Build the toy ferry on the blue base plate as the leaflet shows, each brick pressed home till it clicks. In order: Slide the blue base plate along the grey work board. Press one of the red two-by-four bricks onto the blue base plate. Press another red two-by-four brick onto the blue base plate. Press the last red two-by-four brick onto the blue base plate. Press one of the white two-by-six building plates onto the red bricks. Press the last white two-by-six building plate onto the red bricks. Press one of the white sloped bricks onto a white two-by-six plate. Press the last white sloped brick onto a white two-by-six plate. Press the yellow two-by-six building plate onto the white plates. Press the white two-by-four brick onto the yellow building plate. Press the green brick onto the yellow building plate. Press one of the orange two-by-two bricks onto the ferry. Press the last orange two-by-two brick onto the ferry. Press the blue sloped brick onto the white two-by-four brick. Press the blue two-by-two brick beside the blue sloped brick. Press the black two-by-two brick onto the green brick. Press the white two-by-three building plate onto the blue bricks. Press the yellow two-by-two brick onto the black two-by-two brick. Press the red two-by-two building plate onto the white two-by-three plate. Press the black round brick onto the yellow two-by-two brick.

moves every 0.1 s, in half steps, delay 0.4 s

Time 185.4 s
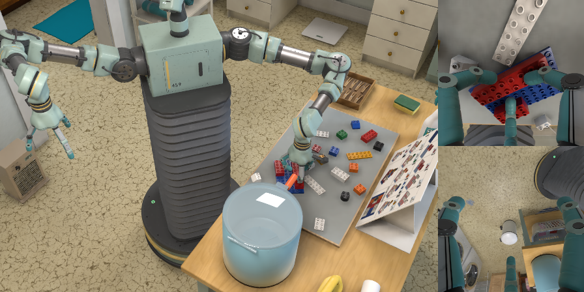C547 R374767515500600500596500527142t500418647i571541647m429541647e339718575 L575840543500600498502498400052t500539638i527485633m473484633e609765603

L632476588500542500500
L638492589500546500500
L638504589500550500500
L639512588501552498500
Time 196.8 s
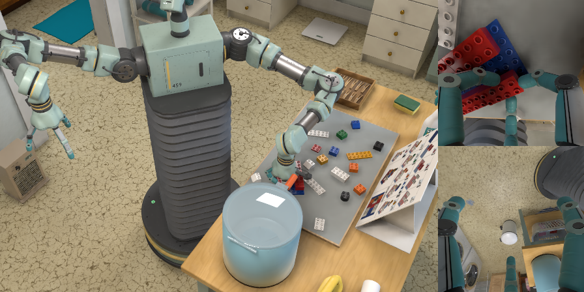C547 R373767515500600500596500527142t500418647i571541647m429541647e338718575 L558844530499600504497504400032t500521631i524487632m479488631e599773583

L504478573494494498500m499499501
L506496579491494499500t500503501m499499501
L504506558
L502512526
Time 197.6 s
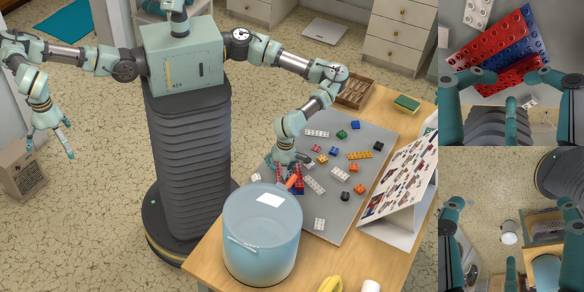C547 R374767515500600500596500527142t500418647i571541647m429541647e338718575 L559838542500600499500499400044t500530633i526486633m474485632e605770594

L500548500
L501550503t500502502
L501544506t500504505
L502538508t500507508
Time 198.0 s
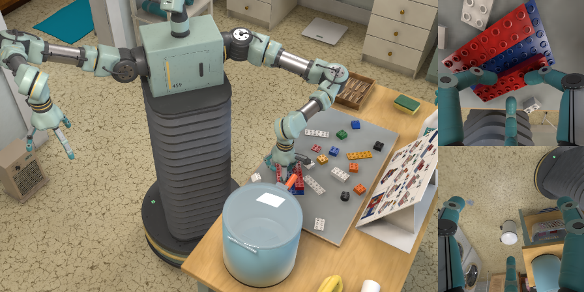C547 R373767515500600500596500527142t500418647i571541647m429541647e338718575 L559841541500600500500500400044t500529632i526485633m474485632e605771594

Lt500508510
Lt500510511
Lt500511512
L504526512t500514512i501499500m498499500
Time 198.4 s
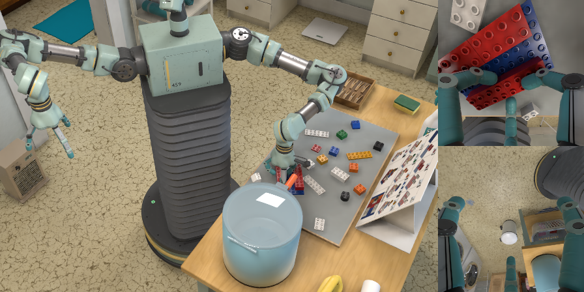C547 R373767516500600500596500527142t500418647i571541647m429541647e338718575 L558844540500600495500495400041t500525625i526485633m474485632e605774594

L503476517t500516513
L504424522t500518514
L511404527510498500500t500516512i501500500
L518408537506496499500t500504502
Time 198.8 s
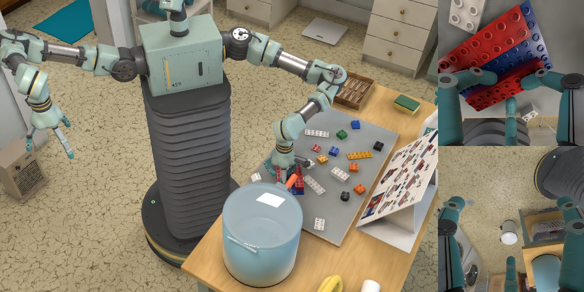C547 R373767515500600500596500527142t500418647i571541647m429541647e339718575 L558844539500600494500494400041t500525625i526485633m474485632e605774594

L536440571504490501500t500493495
L556464602503486499500t500490493
L569484622502482501500
L574498628500480500500
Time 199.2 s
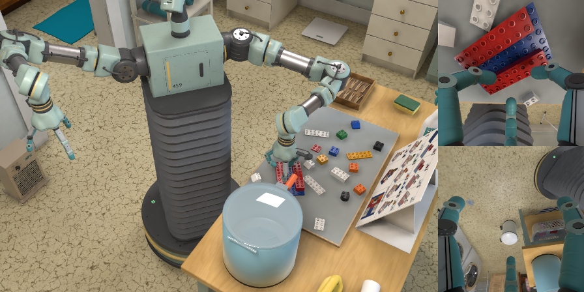C547 R374767514500600500596500527142t500418647i571541647m429541647e338718575 L560832543500600499501499400054t500542640i527484633m472484632e607767596

L574510628500478500500
L576514627500476500500
L574520628503476499500
L571522626502478501500
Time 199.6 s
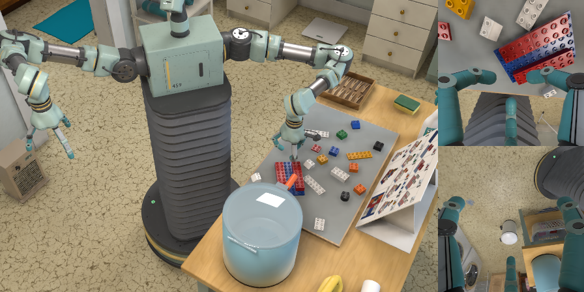C547 R373767515500600500596500527142t500418647i571541647m429541647e338718576 L569828559500600500509500400048t500533633i528484633m472484632e611764611

L567524621500480500500
L562526611500484500500e467474626
L550526590501488498500
L538522565
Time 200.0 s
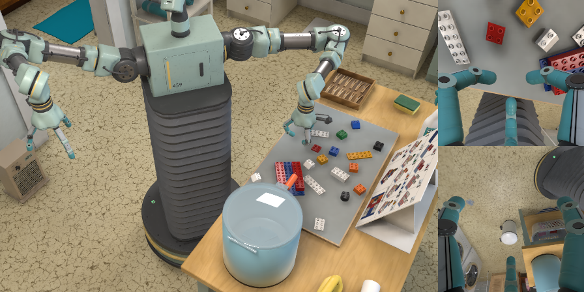C547 R374767515500600500596500527142t500418647i571541647m429541647e338718575 L583831583500600500524500403048t500532633i528484633m472484632e612759646

L521514536500496500500
L510506517
hold
hold
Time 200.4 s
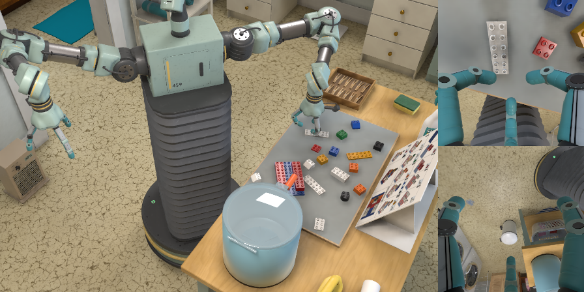C547 R374767515500600500596500527142t500418647i571541647m429541647e338718575 L592835598500600500531500405048t500532633i528484633m472484632e607756662

hold
hold
hold
L501500503
hold
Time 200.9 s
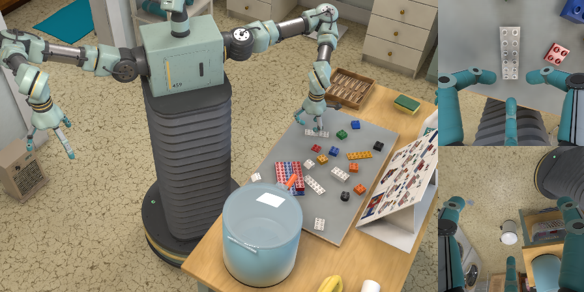C547 R374767515500600500596500527142t500418647i571541647m429541647e338718575 L594837601500600500532500405048t500532633i528484633m472484632e606755666

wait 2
L499524504
L499550504
L498562503
L499552502
L499534502
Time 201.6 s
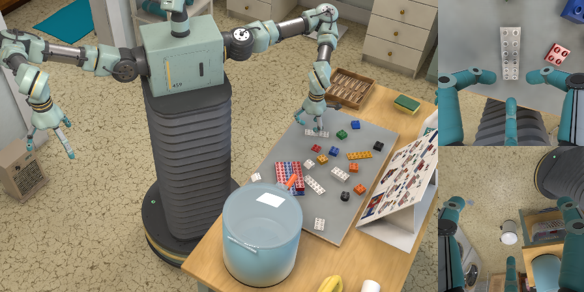C547 R374767515500600500596500527142t500418647i571541647m429541647e338718575 L594837601500600500532500405048t500532633i528484633m472484632e606755666

L501518503
L501508503
hold
hold
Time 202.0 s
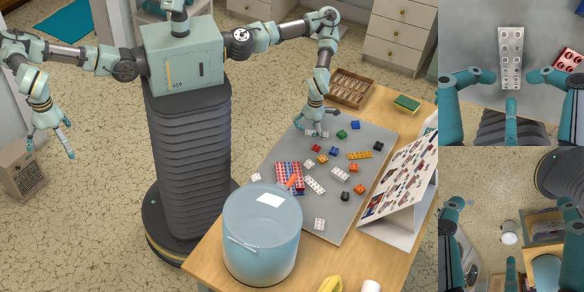C547 R374767515500600500596500527142t500418647i571541647m429541647e338718575 L594846601500600500532500405048t500532633i528484633m472484632e607756663

hold
Lt500497500i497502500m504502500
Li496502500
Lt500497500i495503500m504502500
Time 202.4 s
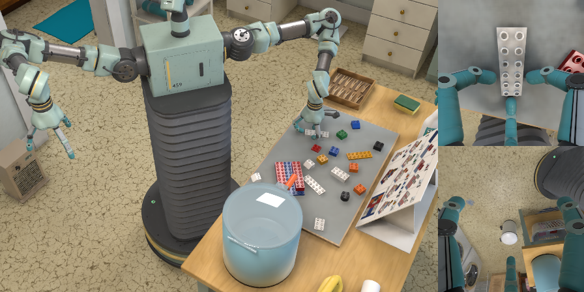C547 R374767515500600500596500527142t500418647i571541647m429541647e338718575 L594849601500600500532500405048t500532633i528484633m472484632e607756662

Lt500498500i495503500m504502500
Lt500498500i495503500m504502500
Lt500494500i495503500m504502500
Li495503500m504502500
L499498502t500499499i499501499m501500499
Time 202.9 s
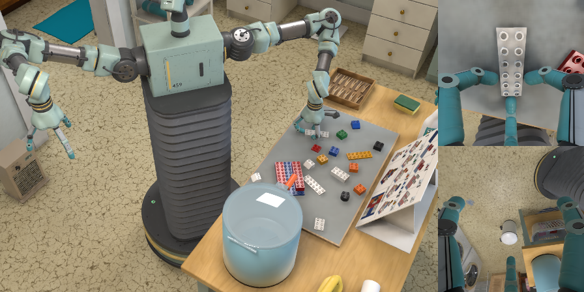C547 R374767515500600500596500527142t500418647i571541647m429541647e338718575 L594849601500600500532500405040t500529633i524486633m476486632e607756662

Lt500497497i495504496m504503497
Lt500495496i491506494m507505496
Lt500493496i490506493m508505495
Lm508504497
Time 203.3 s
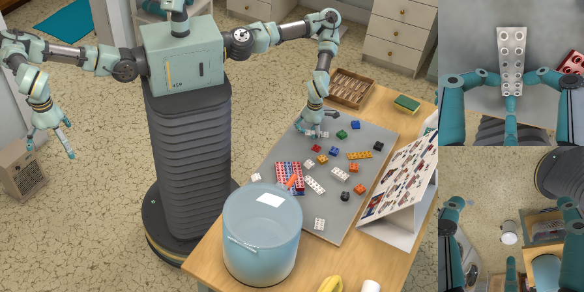C547 R374767515500600500596500527142t500418647i571541647m429541647e338718575 L594849601500600500532500405034t500527633i521488634m479487633e607756662

Li491507494m507503497
Li492508494
Lm504502498
hold
hold
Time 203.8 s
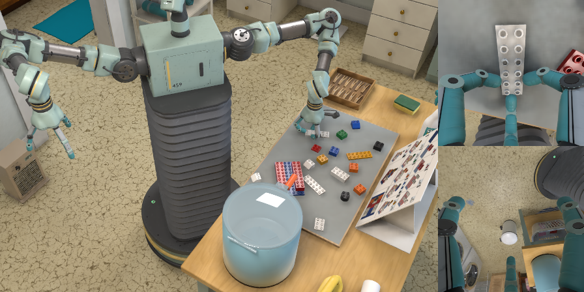C547 R374767515500600500596500527142t500418647i571541647m429541647e338718575 L594849601500600500532500405032t500527633i519487632m481489631e607756662

L489478488500498500500i493510494
L475460469500496500500
L449450436500494500500
L431454409500490500500
L416464389500488500500
L410472383500486500500
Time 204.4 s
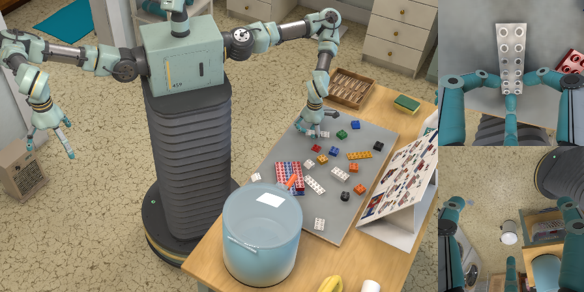C547 R374767515500600500596500527142t500418647i571541647m429541647e338718575 L593846599500600500533500406031t500527633i519487632m482490631e608756661

L407480381500486500500t500492496i493511494m503501499e516532332
L408486384500486500500e504524328
L413492387500486500500e490522331
L419498396500488500500t500493496i495510495m501500500
